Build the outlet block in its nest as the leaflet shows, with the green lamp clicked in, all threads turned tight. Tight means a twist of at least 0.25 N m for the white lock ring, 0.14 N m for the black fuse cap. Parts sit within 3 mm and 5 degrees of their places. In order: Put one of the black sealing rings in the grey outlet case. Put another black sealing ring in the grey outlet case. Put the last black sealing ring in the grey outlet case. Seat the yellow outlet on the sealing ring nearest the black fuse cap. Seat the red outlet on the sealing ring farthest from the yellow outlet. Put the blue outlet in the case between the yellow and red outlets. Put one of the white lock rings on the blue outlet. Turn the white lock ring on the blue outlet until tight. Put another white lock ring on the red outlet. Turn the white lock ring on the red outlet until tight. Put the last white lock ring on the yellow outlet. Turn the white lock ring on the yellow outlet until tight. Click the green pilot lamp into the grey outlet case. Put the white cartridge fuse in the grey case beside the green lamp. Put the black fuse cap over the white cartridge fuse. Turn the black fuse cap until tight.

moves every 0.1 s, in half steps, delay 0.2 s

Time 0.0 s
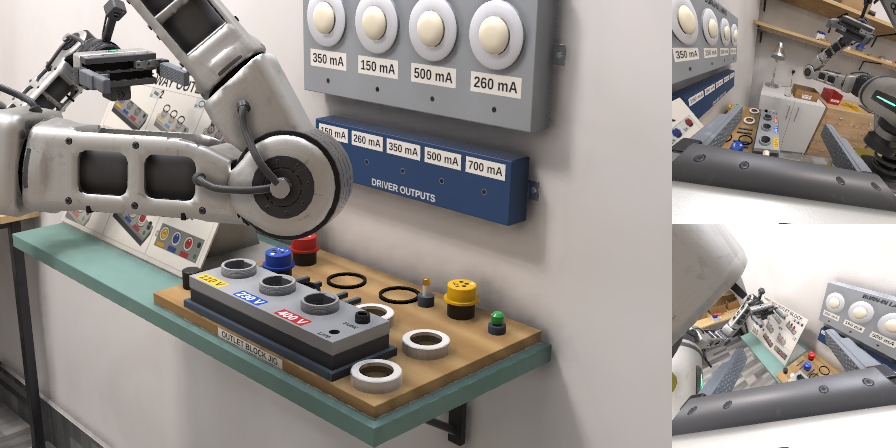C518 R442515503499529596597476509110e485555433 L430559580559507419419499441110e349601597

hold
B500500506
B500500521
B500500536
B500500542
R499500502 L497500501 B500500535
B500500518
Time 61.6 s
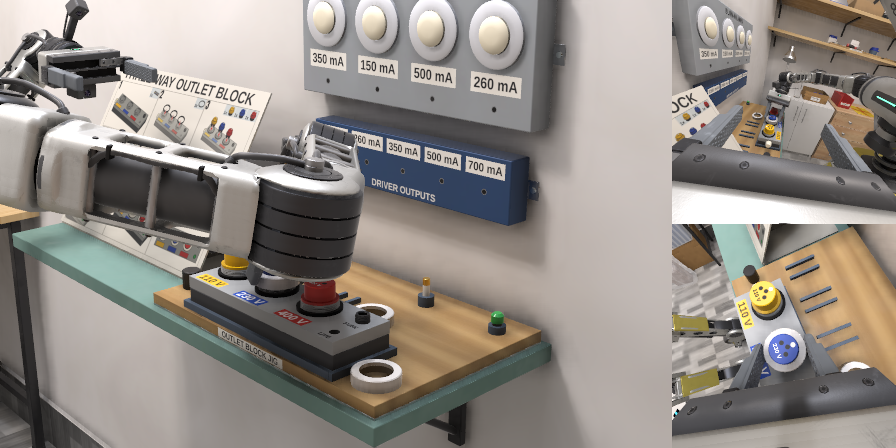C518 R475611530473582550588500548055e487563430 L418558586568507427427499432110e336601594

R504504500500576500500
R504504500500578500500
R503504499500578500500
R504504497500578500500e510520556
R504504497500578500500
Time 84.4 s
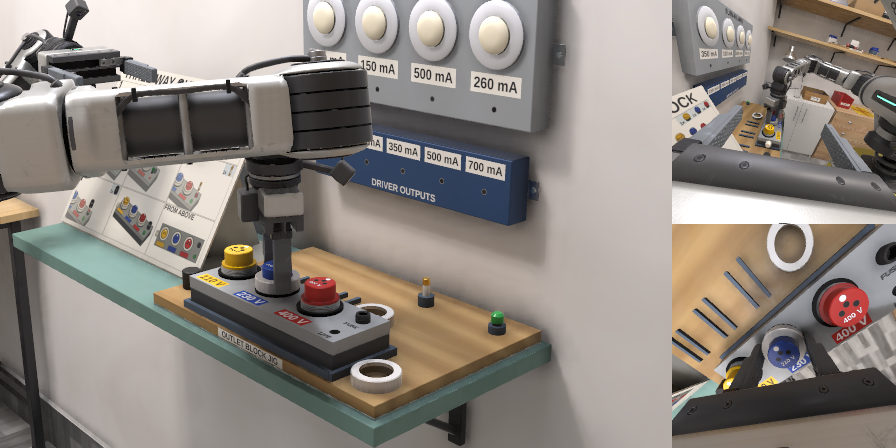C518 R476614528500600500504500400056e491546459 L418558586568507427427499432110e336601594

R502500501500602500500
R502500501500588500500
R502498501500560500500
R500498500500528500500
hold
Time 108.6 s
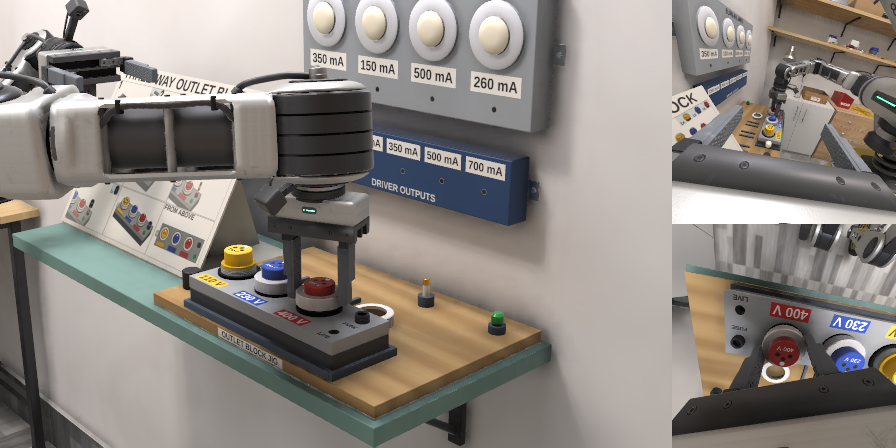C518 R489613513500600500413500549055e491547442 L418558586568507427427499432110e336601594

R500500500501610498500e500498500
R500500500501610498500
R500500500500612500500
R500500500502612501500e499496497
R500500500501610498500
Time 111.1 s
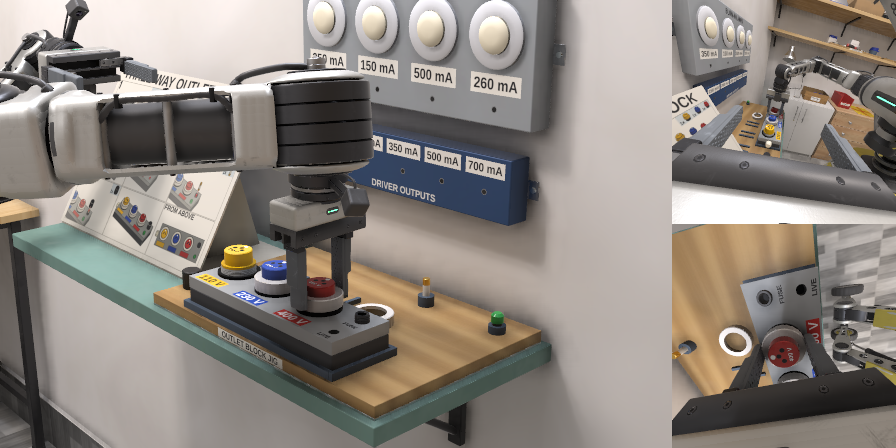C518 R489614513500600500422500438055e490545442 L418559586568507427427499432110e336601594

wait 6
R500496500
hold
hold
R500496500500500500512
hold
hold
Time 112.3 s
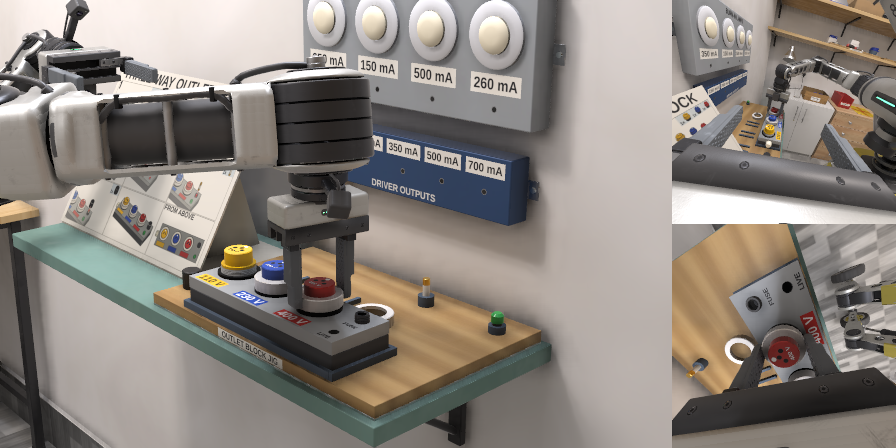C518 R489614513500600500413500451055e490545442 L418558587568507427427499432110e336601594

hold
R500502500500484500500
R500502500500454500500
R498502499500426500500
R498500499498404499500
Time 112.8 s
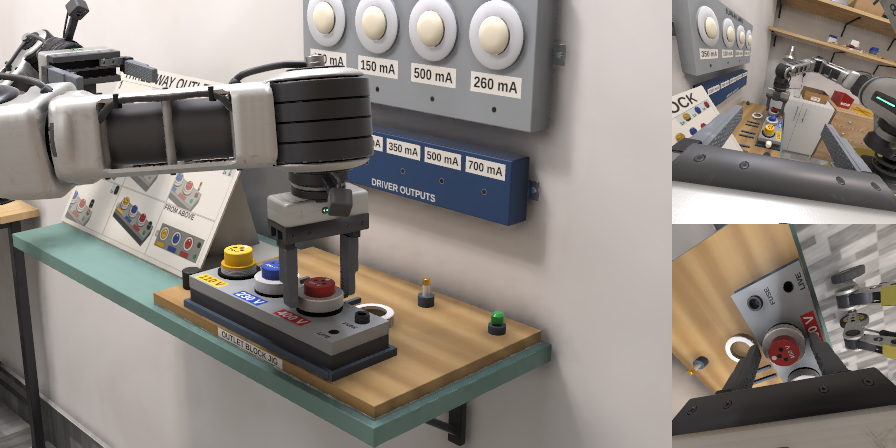C518 R489613513501600501418501443067e490545442 L418558586568507427427499432110e336601594

R500500500498392499500
R500500500500388500500e500496504
R500500500500390500500
R500500500500390500500
R500500500500388500500
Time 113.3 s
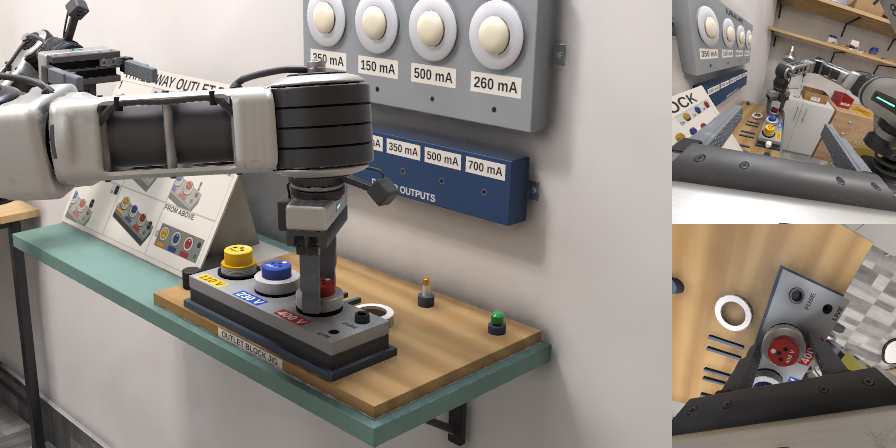C518 R489613513501600500487500401067e490545442 L418558587568507427427499432110e336601594

R500500500500388500500
R500500500498388499500e500496500
R500500500498388499500
R500500500500388500500
R500500500500390500500
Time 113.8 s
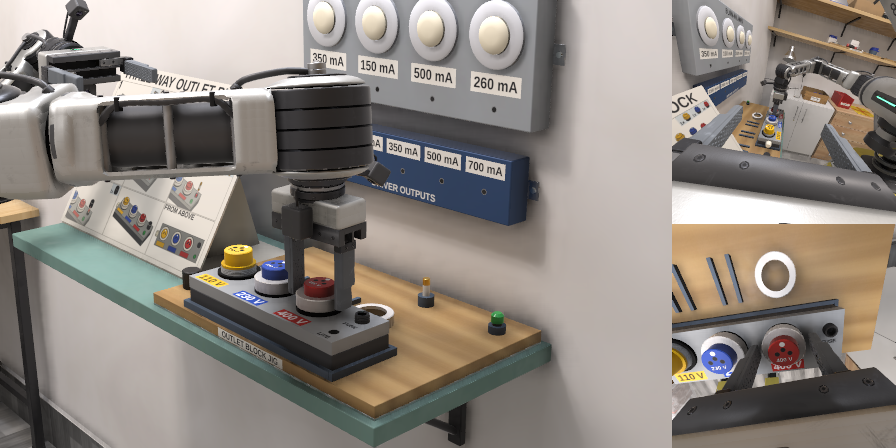C518 R489613513501600500579500439067e491545442 L418558586568507427427499432110e336601594

R500500500500390500500
R500500500500388500500e500496504
R500500500500388500500
R500500500500388500500
R500500500498388499500
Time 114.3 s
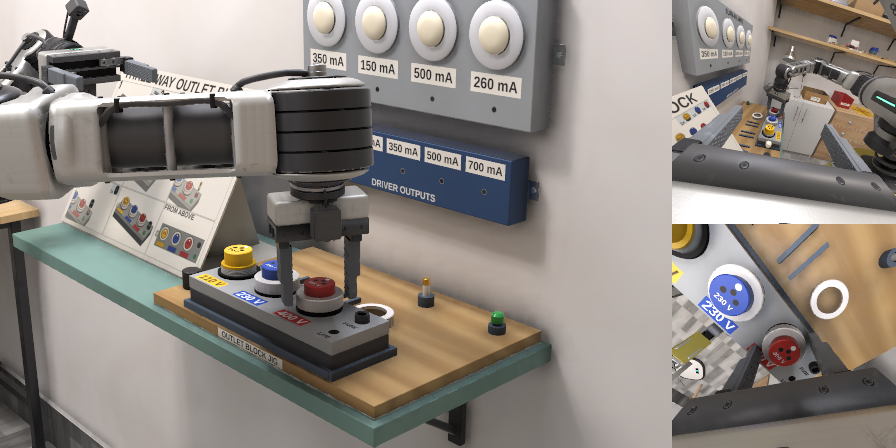C518 R489613513501600501588499547067e491545442 L418558586568507427427499432110e336601594

R500500500498390499500
R500500500500390500500e500498504
R500500500500388500500
R500500500500388500500
R500500500498388499500
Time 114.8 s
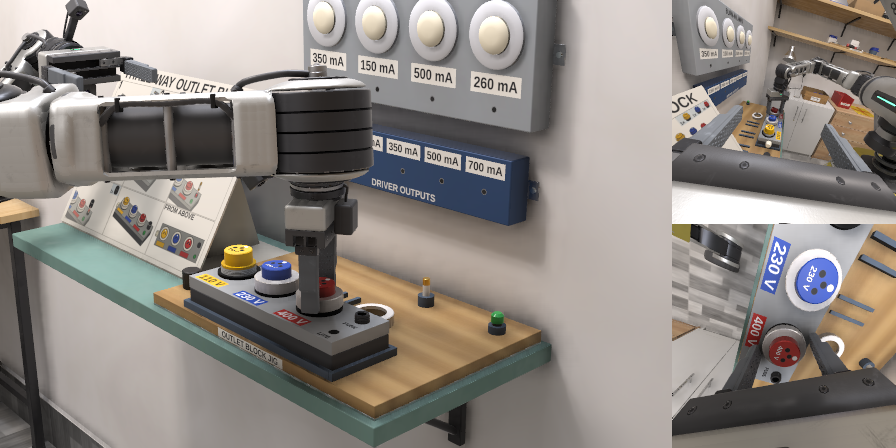C518 R489613513501600500515500599067e491546442 L418558587568507427427499432110e336601594

R502500501498388499500
R500500500500388500500e500496504
R500500500499396502500
R500500500500408500500
R500500500500432500500
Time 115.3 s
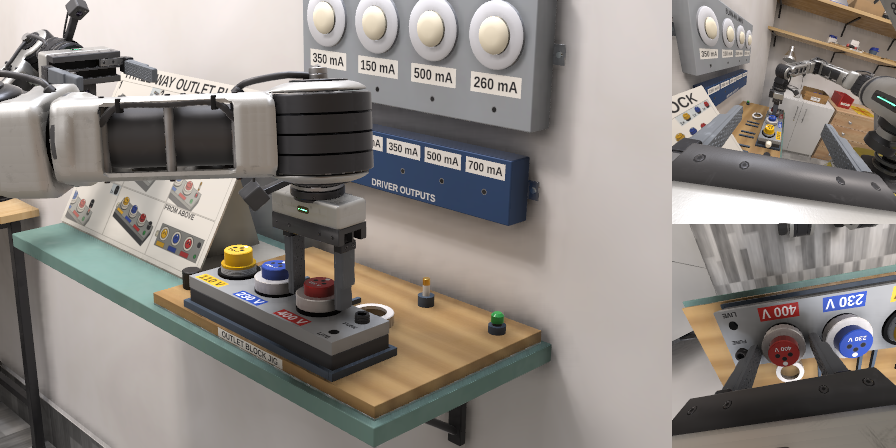C518 R489613513501600500422500562067e491546442 L418558586568507427427499432110e336601594

R500500500500468500500
R500500500
hold
hold
hold
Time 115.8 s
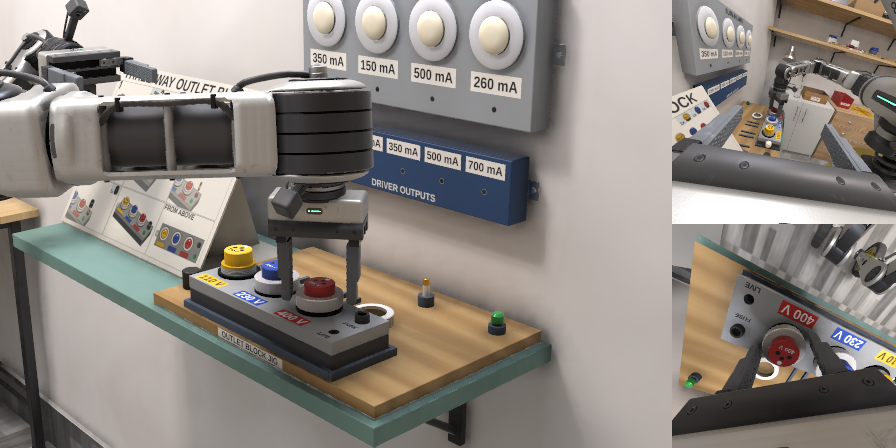C518 R489613513500600500402500518067e491547442 L418558586568507427427499432110e336600594

hold
R500502500
hold
hold
hold
R500500500500498500478
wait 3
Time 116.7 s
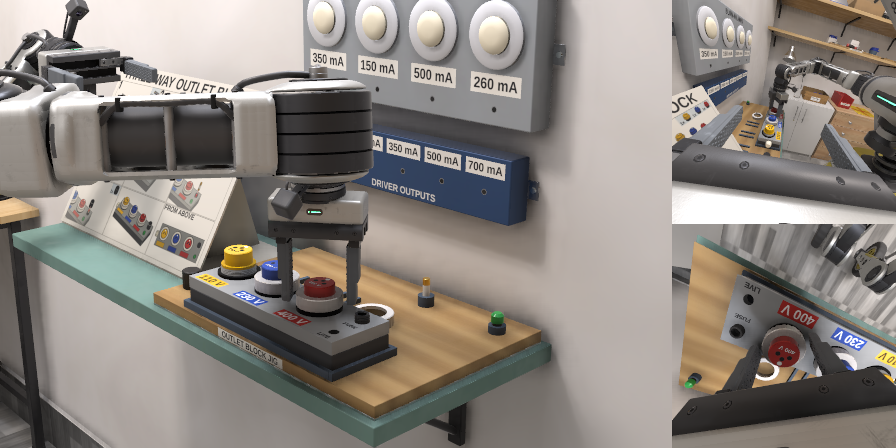C518 R489614513500600500401500517059e491547442 L418558586568507427427499432110e336600594

R500500500500516500500
R500500500500546500500
R500500500500574500500
R500500500500596500500e500494504
R500500500500606500500
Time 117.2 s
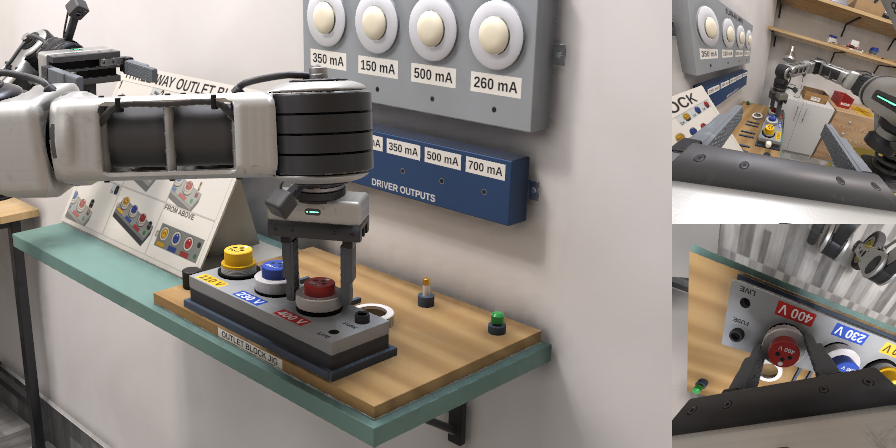C518 R489614513500600500405500532056e491547442 L418558586568507427427499432110e336600594

R500500500500610500500
R500500500500612500500
R500500500500612500500
R500500500500610500500e500496500
R500500500500610500500
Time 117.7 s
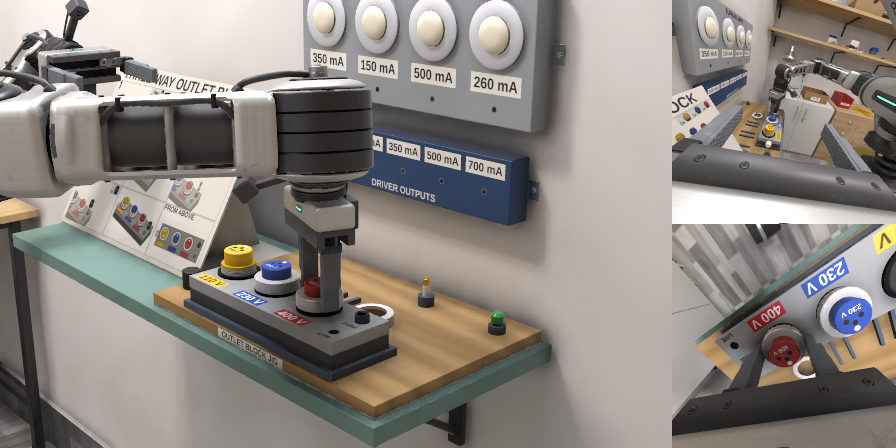C518 R489614513500600500473500596056e491547442 L418558586568507427427499432110e336601594

R500500500500612500500
R500500500500612500500e499496497
R500500500501610498500
R500500500501610498500
R500500500501612498500
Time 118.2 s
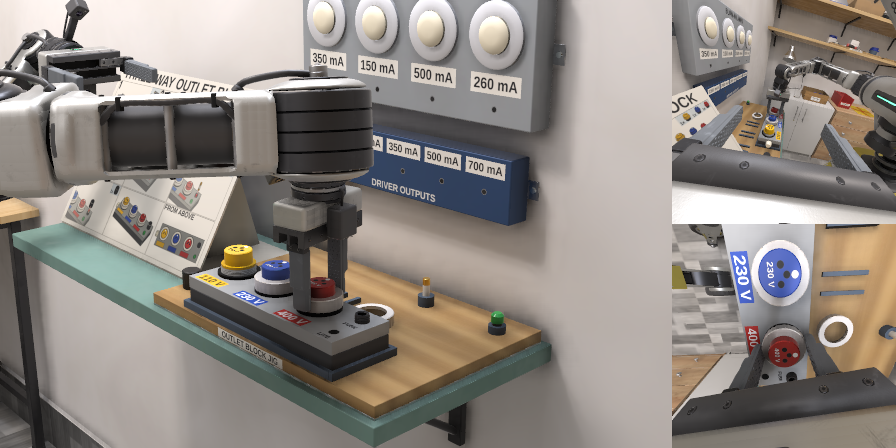C518 R489614513500600500576500565056e491546442 L418559586568507427427499432110e336601594

R500500500501612498500e500494500
R500500500501610498500
R500500500501610498500
R500500500501612498500
R500500500501612498500
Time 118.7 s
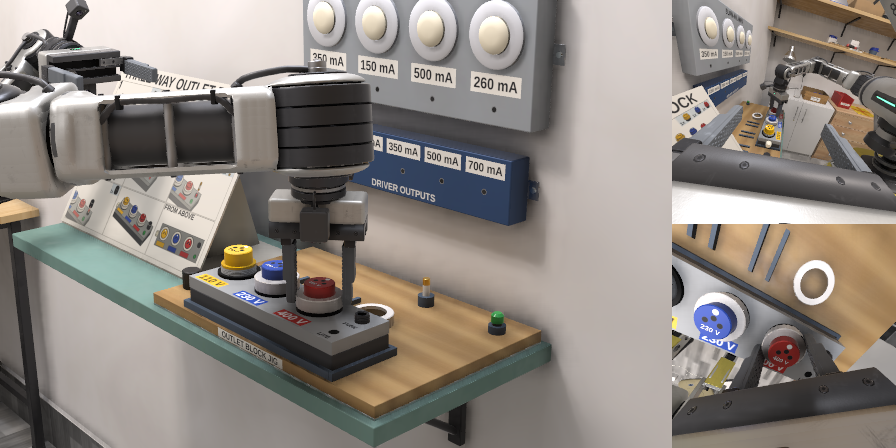C518 R489614513500600500597500478056e491546442 L418558586568507427427499432110e336601594

R500500500501612498500e499494497
R500500500500610500500
R500500500500610500500
R500500500500612500500
R500500500500612500500
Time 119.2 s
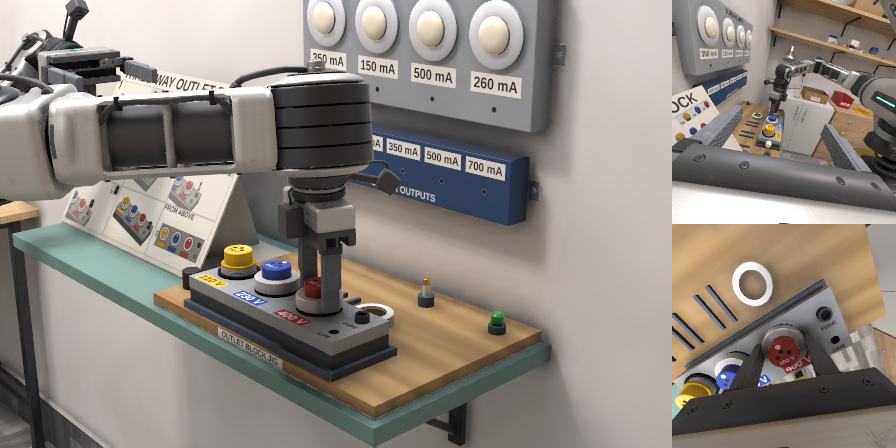C518 R489614513500600500520500402056e490546442 L418558587568507427427499432110e336601594

R500500500500610500500e500494500
R500500500500604500500
R500500500500592500500
R500500500500568500500
R500498500500534500500
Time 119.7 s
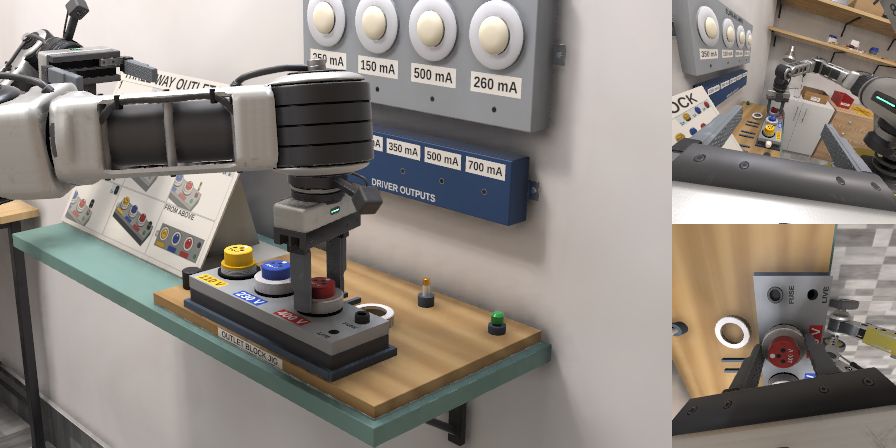C518 R489614513500600500429500430056e491545442 L418558586568507427427499432110e336601594

hold
R500498500502506501500
hold
R500498500500506500500
hold
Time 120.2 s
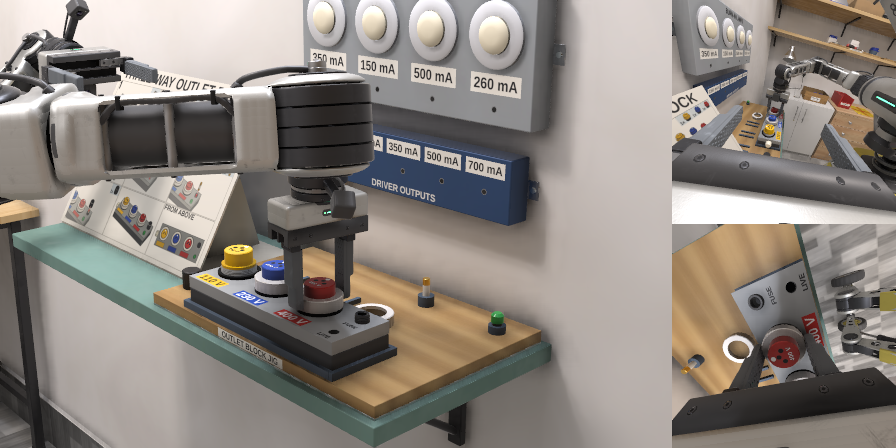C518 R489614513500600500416500446055e491546442 L418558587568507427427499432110e336601594

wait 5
R500496500500506500512
hold
hold
hold
R500502500500500500500
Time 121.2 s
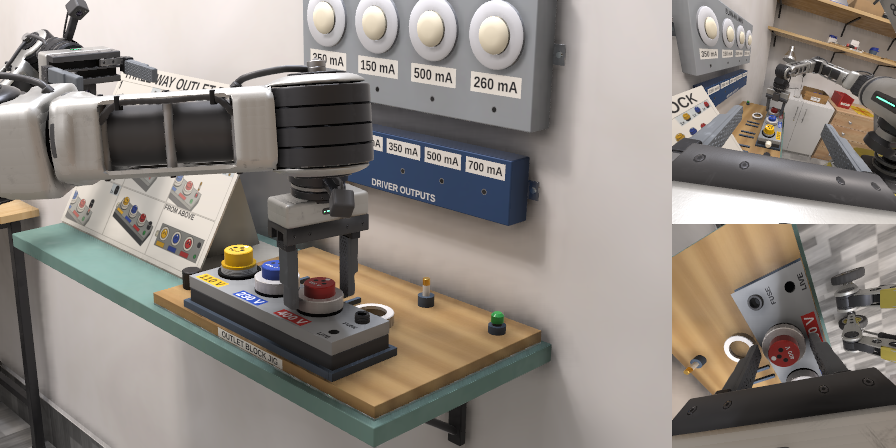C518 R489613513500600500415500448067e491545442 L418558586568507427427499432110e336601594

hold
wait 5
R500502500
hold
hold
hold
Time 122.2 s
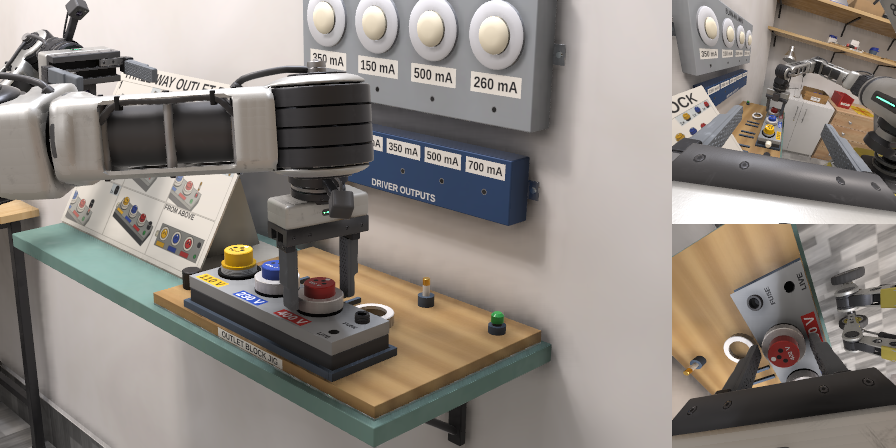C518 R489614513500600500415500448067e491546442 L418558586568507427427499432110e336601594

R500484500
R500466500500496500500
R504454502499482497500
R509452505496466495500
R516462509492446493500e500478521
R521478512491428491500e500480525
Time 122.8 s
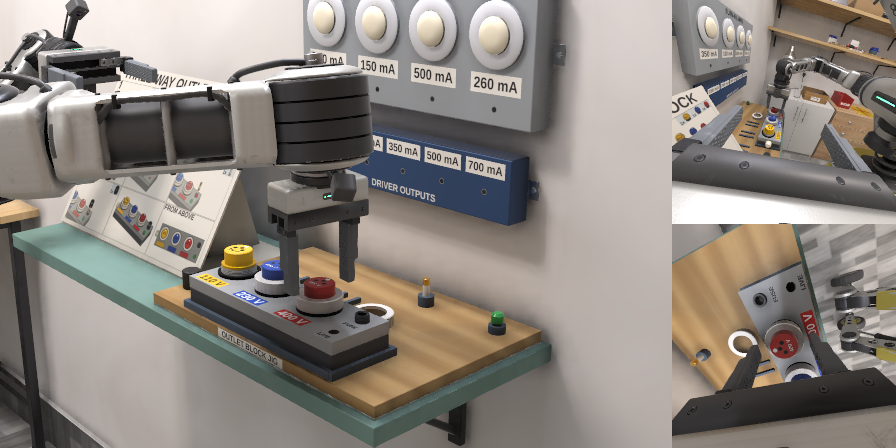C518 R490607513502600500420501440067e490542442 L418558586568507427427499432110e336601594

R524490515491414488500
R527496517493408484500
R528500520495406484500
R525500521499404486500
R524500522501404485500
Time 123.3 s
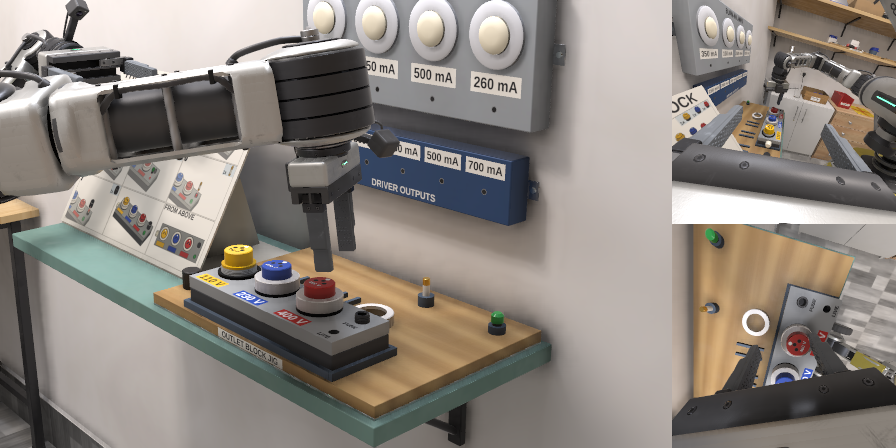C518 R495602517513599497472501404067e490540447 L418558587568507427427499432110e336601594

R526500523504406484500e498502478
R525502525508404486500e498506471
R521504523509406487500e497512464
R518514521510412490500e498518471
R515524522511422492500
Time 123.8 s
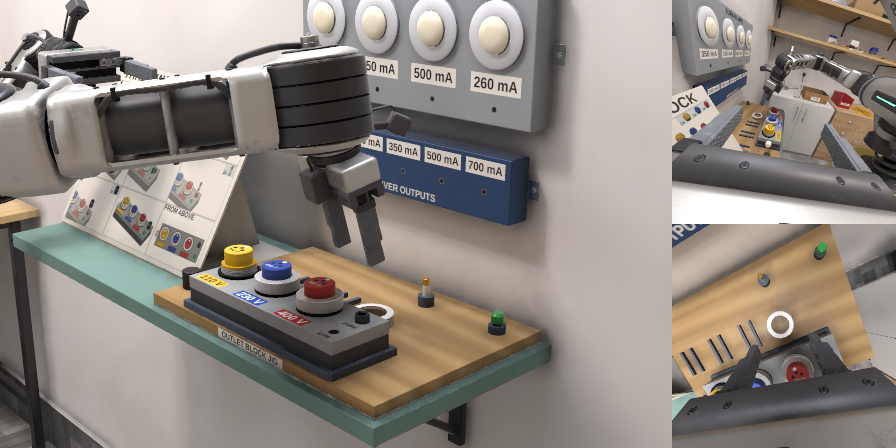C518 R502602523522596516558500418067e490541443 L418558587568507427427499432110e336601594

R512540516510440494500
R506550510506460497500
R503542504504480497500
R501528503501492498500
R500514500
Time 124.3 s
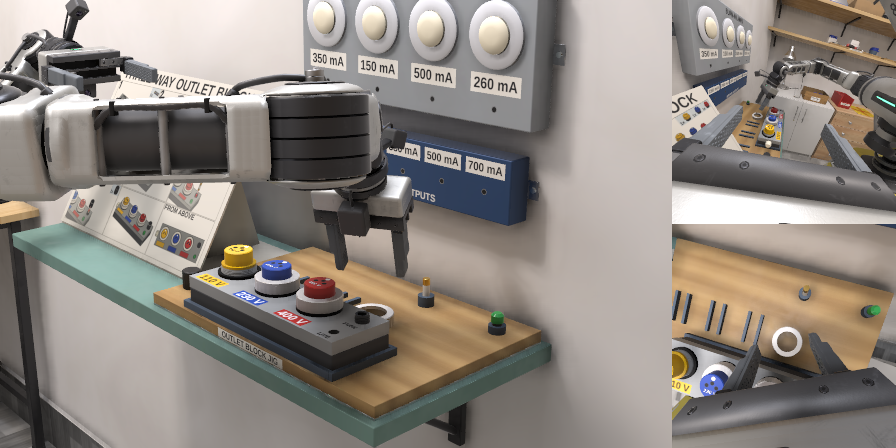C518 R506610528512593535595500468067e490547438 L418558586568507427427499432110e336601594

hold
hold
hold
R500510500
R500522500
R500538500
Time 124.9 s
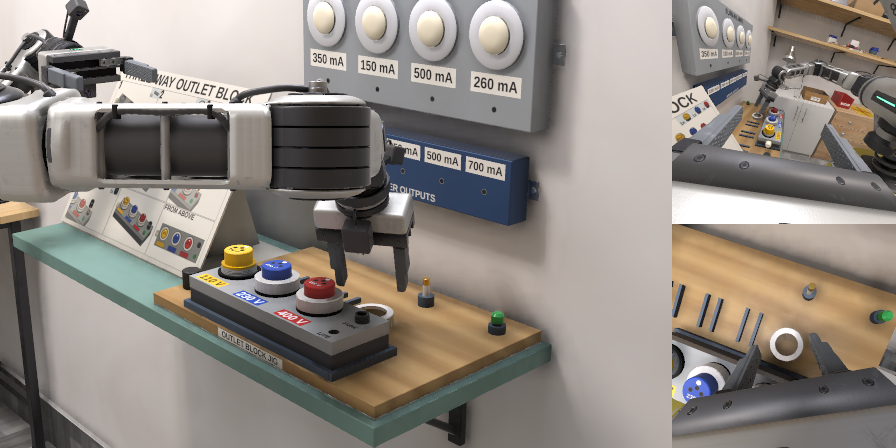C518 R506614528511593536596499472067e490549438 L418558586568507427427499432110e336601594

R502544501
R500534500
R500518500
R500508500
hold
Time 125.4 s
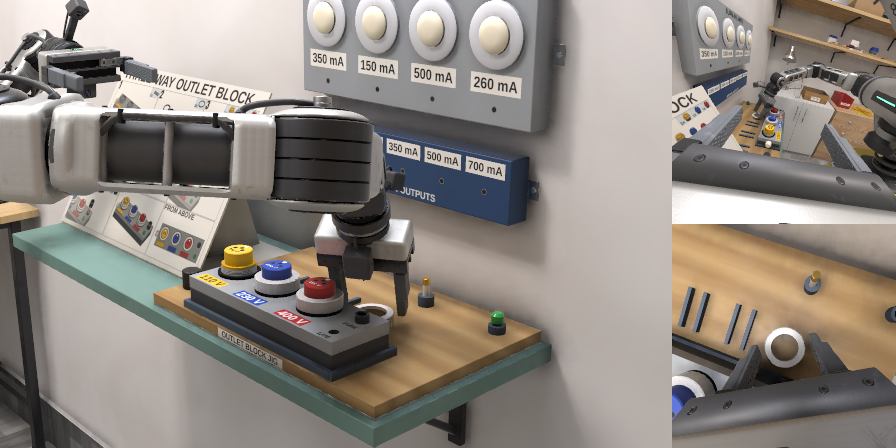C518 R506623528511593536596499472067e490553439 L418558586568507427427499432110e336601594

hold
hold
R500500500499500502478
hold
hold
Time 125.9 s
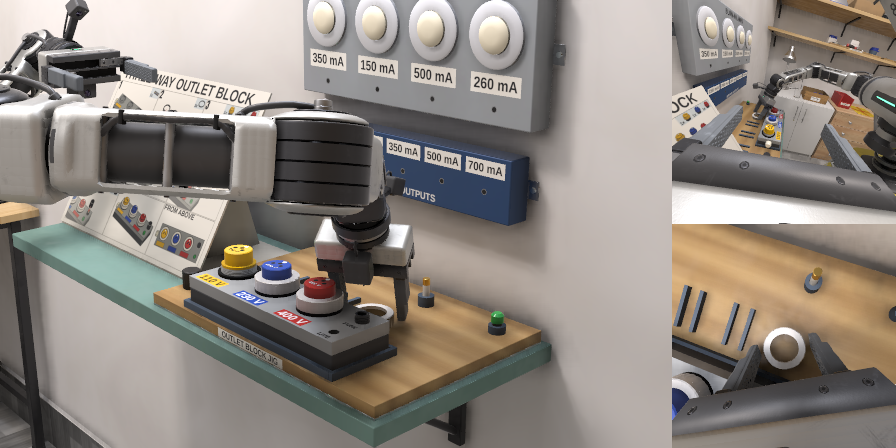C518 R506624528511593536596500472056e490553440 L418558586568507427427499432110e336601594

hold
R500492500
R499476502
R496454503500498500500e498476495 Le498500499
R488436505500494500500e498466495
R474426511500484500500e498472495
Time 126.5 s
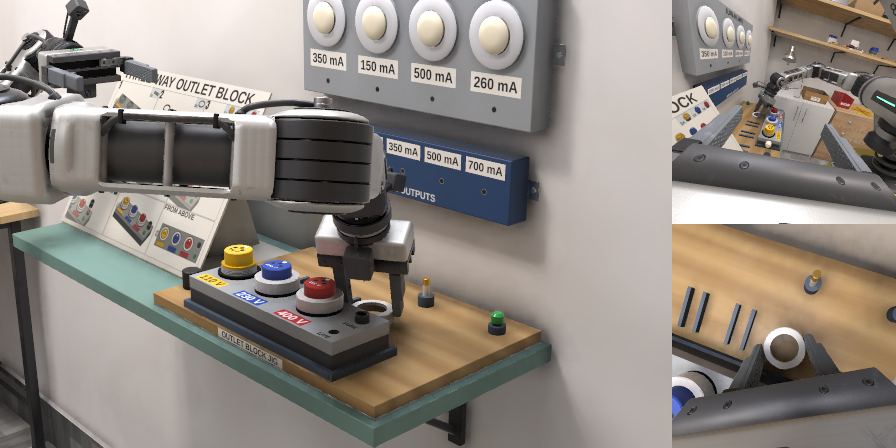C518 R506622528510593536596500472055e490552439 L418558586568507427427499432110e336601594

R454426518500470500500e499476502
R433438527500456500500e501480514
R409456537499442502500e503482531
R395474543499432502500
R387490543502428501500
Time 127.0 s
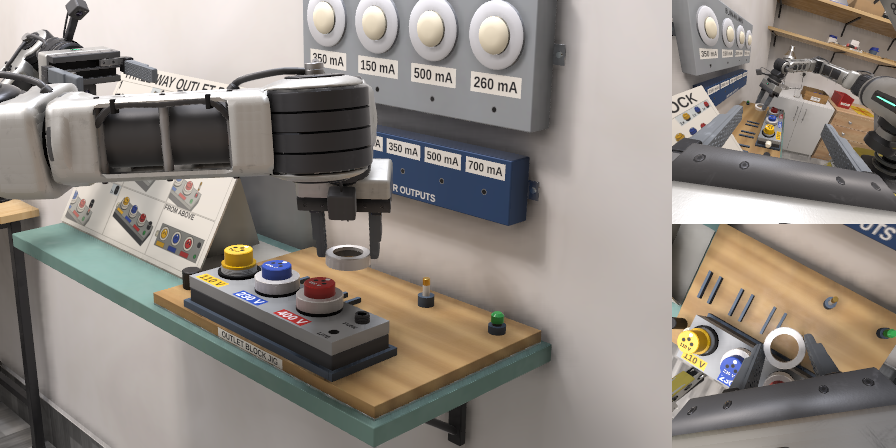C518 R496604532503593537600500493055e490545440 L418558586568507427427499432110e336601594

R393500542502430501500
R405504537499438502500
R428508527499452502500
R457510515502472501500
R481508506502488501500
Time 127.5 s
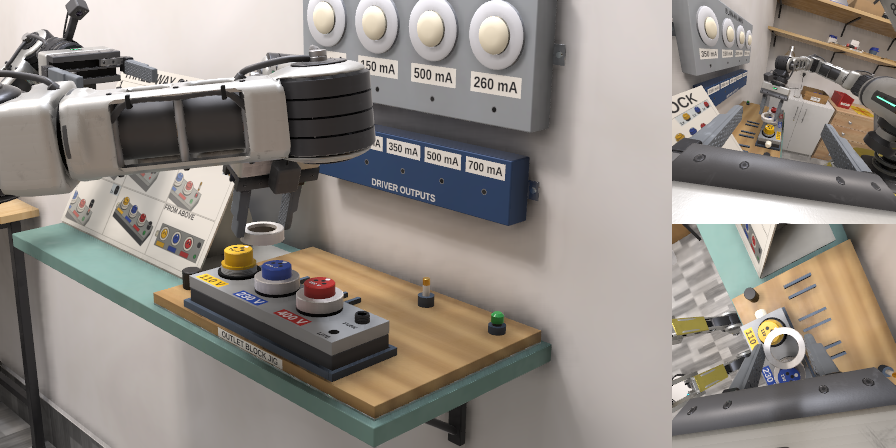C518 R466601544478593530582501557055e491545458 L418558587568507427427499432110e336601594

R492504502
hold
R502500501500500500500
hold
hold
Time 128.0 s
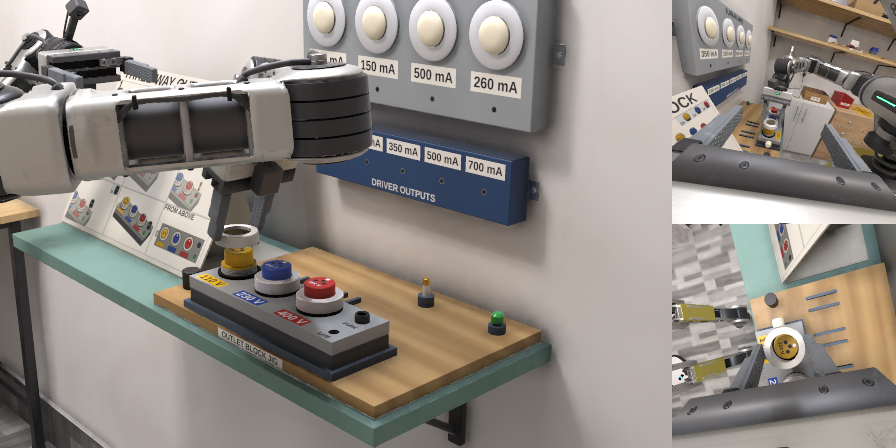C518 R461602545475593528576501565055e491546459 L418558587568507427427499432110e336601594

R501502498
R501508498
R502512496499500497500
R501510498
R500510500
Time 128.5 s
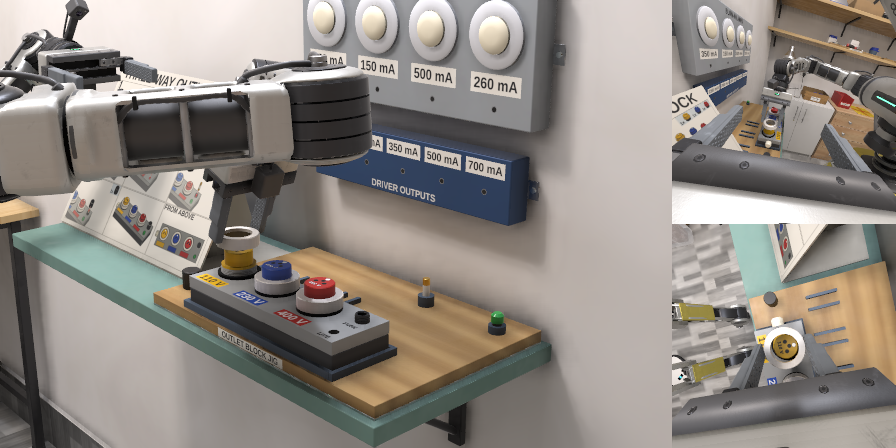C518 R462604545476593528576500565055e491547459 L418558586568507427427499432110e336601594

R500510500
R502510501
R501510498
R501512498
R500512500
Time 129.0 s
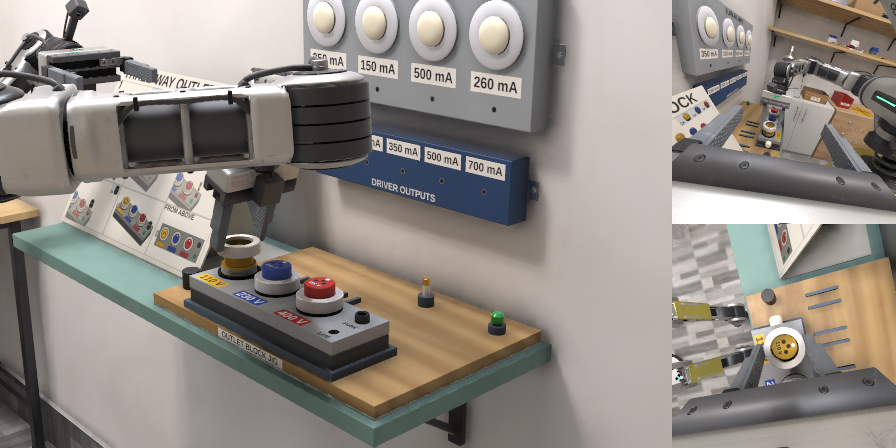C518 R462606545476593528576500565055e491548459 L418558586568507427427499432110e336601594

R500510500
R500510500
R501510498
R501510498
R501510498
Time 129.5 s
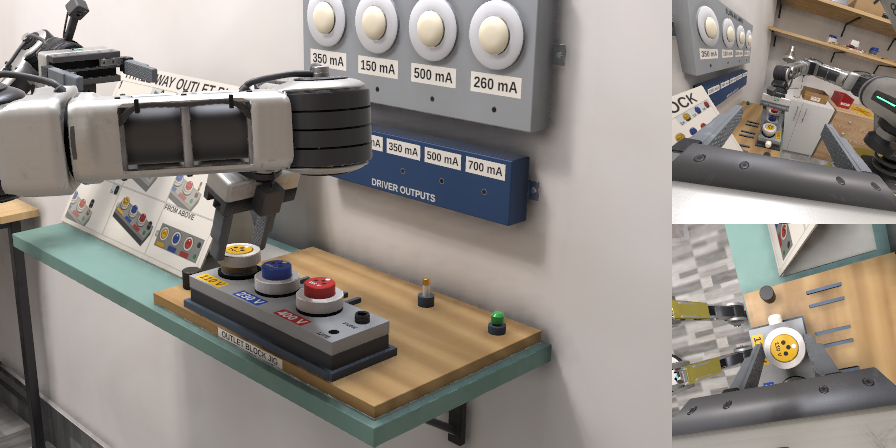C518 R462609545476593528576500565055e491549459 L418558586568507427427499432110e336601594

R500508500
hold
hold
R502502501500522500500e500490496
R503502499500548500500
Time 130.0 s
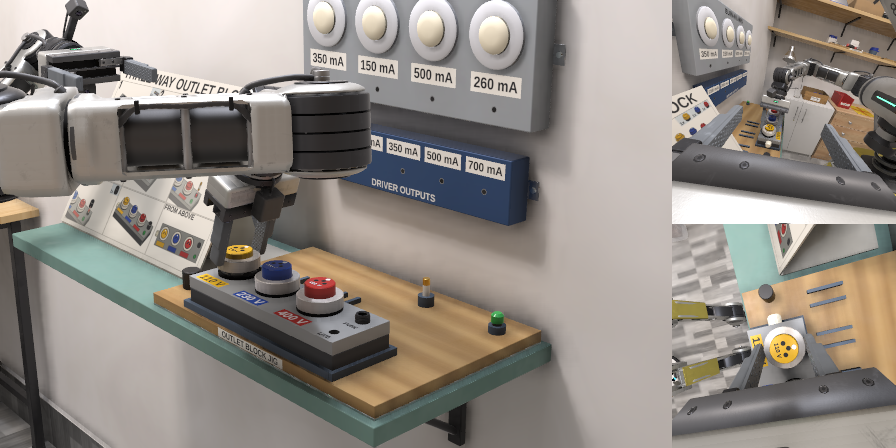C518 R462610544477593529576499565055e491550459 L418558586568507427427499432110e336601594

R504502500499564502500
R504502500499572502500
R504502500500578500500
R504502500500578500500
R504502500500578500500
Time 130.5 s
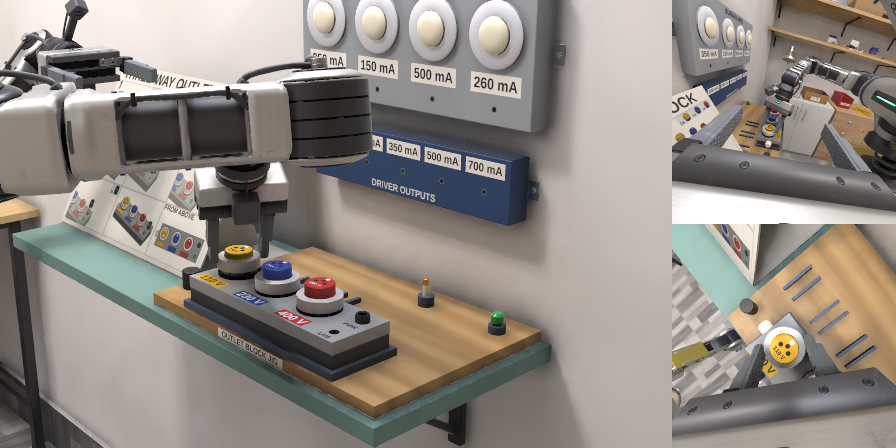C518 R462610545496593537599499512055e491546458 L418558586568507427427499432110e336601594

R504502500500578500500e495490534
R504502500500578500500
R505502498500578500500
R505502498500578500500
R505502498500578500500
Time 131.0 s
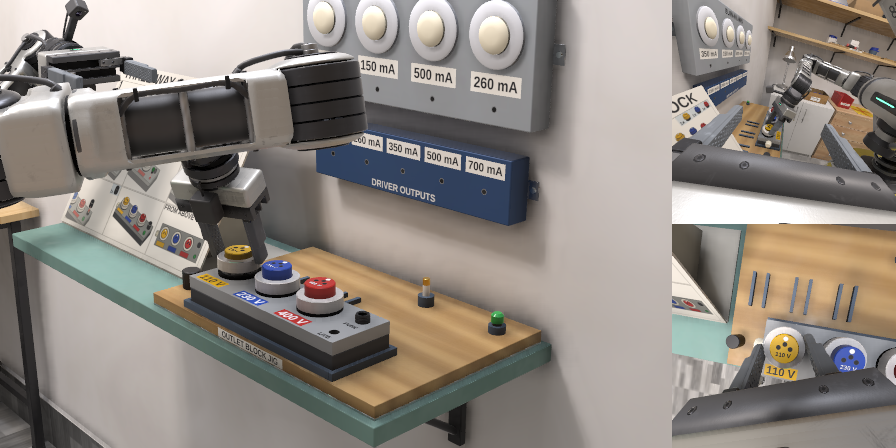C518 R463610545520593532586499449055e490545466 L418558587568507427427499432110e336601594

R505502498500578500500
R505502498500580500500e483504552
R504502497501580498500
R504502497501576498500
R504502497501568498500
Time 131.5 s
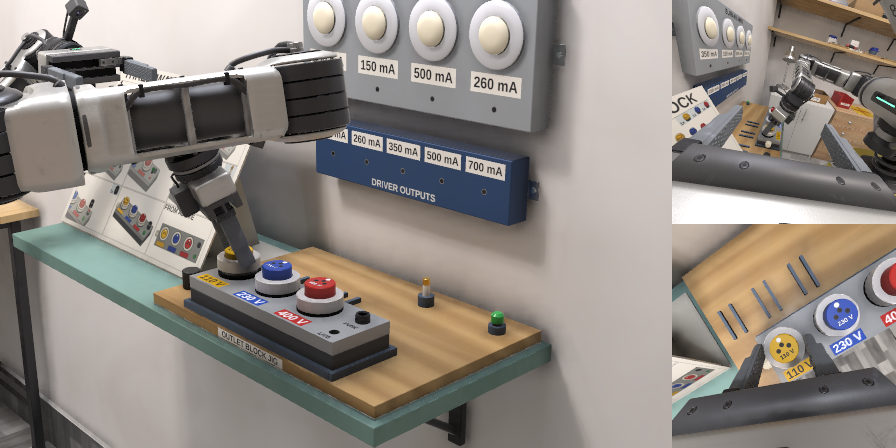C518 R463611544537593508524499403055e485546482 L418558586568507427427499432110e336601594

R504502497500556500500
R504502497500534500500
hold
hold
R500500500
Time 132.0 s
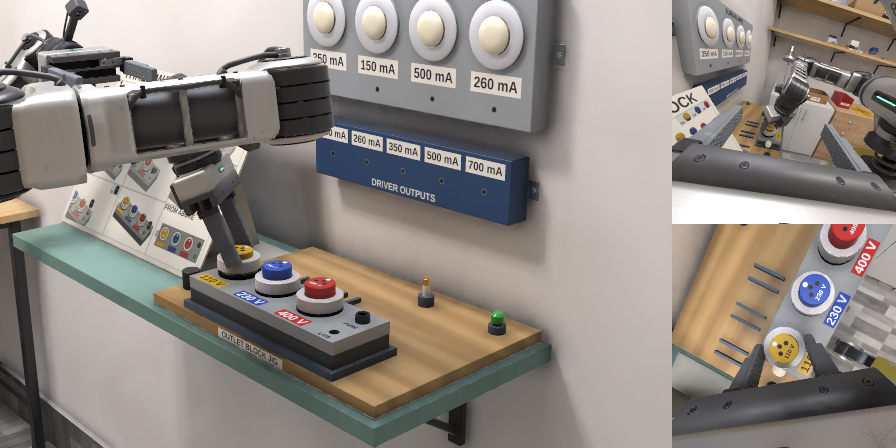C518 R463611544537593493483499401055e482549488 L418558587568507427427499432110e336601594

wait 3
R500500500500500500513
hold
hold
R500500500
R500500500500498500500
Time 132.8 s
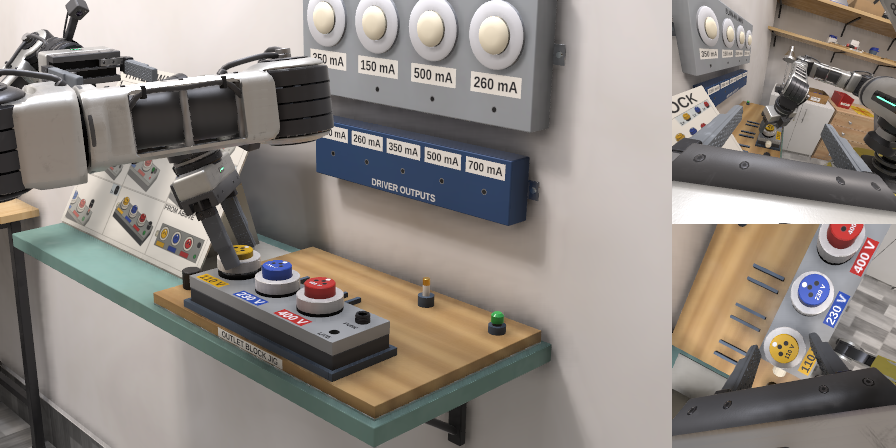C518 R463611544537593493483499401068e482549488 L418558586568507427427499432110e336601594

R502500501501474503500
R502502501501444507500
R502502501500418509500
R501502503497402510500
R499500502494394511500
R497500501492392510500
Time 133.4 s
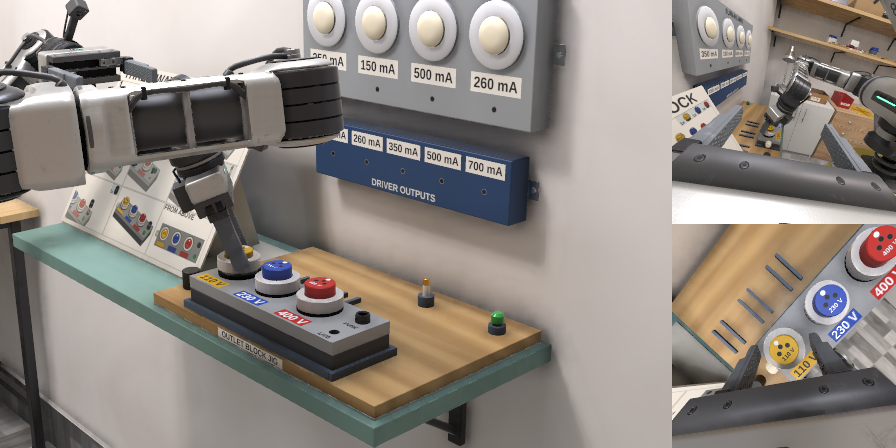C518 R464611544533594506520500402068e485548482 L418558586568507427427499432110e336601594

R496500500491392509500e513492452
R496500498489394508500 Le500500500
R498500499488394505500
R498500499489392503500
R498504499488392500500
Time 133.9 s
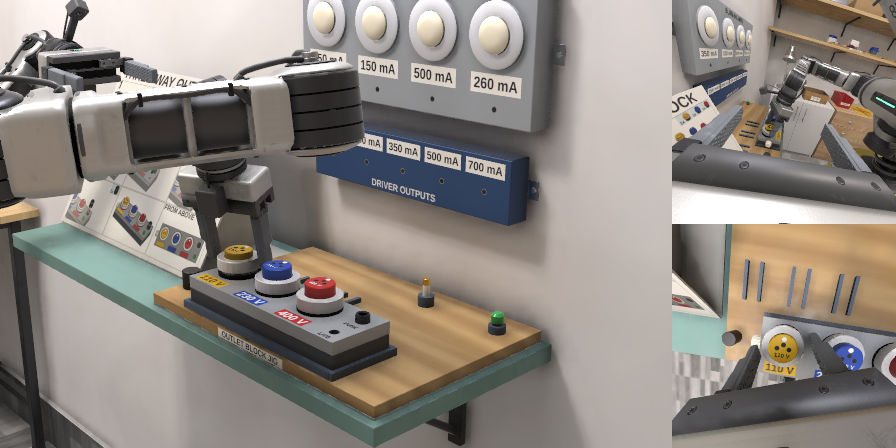C518 R463611544509597521593499464068e490547468 L418558587568507427427499432110e336601594

R500502500489392496500
R500502500489392494500
R500502500490392492500
R500502500493392492500
R500502500494392490500
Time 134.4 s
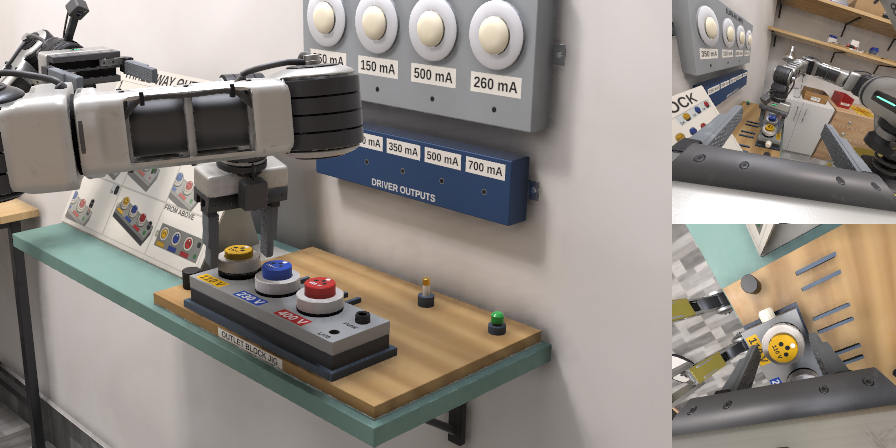C518 R463611544493599510581500559068e489548470 L418558586568507427427499432110e336601594

R501502498497392489500
R500502500497392489500
R500502500500392491500
R500502500500394496500e499492502
R501502498500394500500
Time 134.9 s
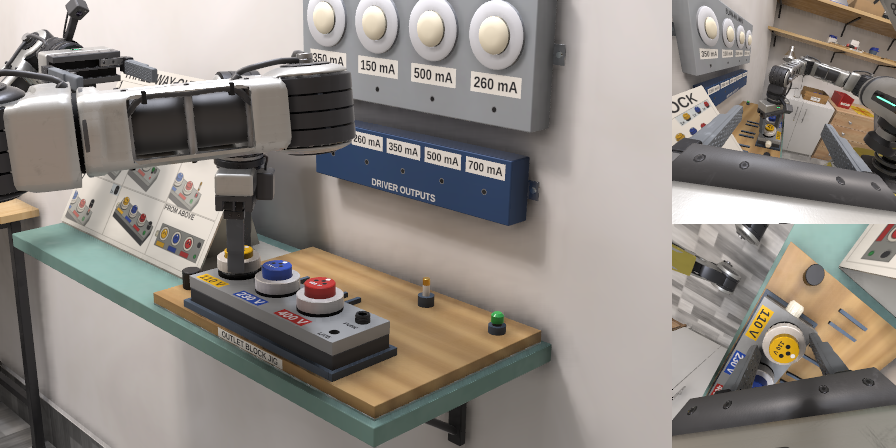C518 R463612544498600500493500600068e487548476 L418558586568507427427499432110e336601594

R500502500500392500500
R500502500500392500500
R500502500500394500500
R500502500500404500500
R500502500500418500500
